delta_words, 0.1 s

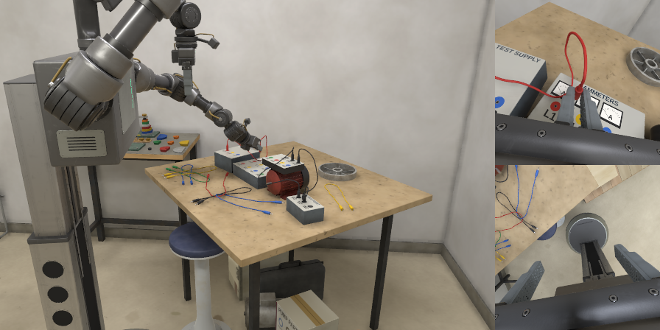R -181 185 1226, 0 100 0, 10 0 -99, 110. L 54 570 1846, 55 57 61, 74 0 -67, 10. Base. Camera 709, 0 34 94, 100 0 0

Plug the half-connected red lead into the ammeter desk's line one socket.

R right 1 L down 4 near 1 tipaway 0 close 10 B500500500
